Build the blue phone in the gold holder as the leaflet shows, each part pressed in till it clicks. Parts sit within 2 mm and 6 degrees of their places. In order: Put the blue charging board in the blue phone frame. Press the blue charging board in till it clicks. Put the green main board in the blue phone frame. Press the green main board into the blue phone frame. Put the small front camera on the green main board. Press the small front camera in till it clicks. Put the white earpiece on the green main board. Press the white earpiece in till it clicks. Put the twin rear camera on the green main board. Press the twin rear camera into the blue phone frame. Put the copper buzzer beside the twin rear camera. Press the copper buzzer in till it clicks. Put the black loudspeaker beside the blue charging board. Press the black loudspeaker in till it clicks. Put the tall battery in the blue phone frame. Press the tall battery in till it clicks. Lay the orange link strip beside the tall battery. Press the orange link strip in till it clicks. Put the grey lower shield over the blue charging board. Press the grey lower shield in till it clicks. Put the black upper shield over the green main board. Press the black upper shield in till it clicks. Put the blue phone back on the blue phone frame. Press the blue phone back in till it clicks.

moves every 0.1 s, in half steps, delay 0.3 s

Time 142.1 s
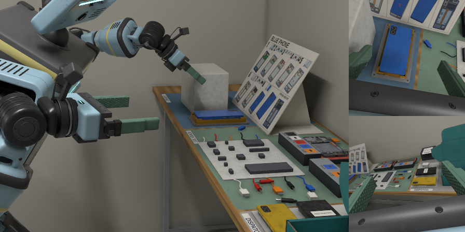C516 R489568501586508551550508414110e399629471 L522602725573567514519499402110e412580747

done
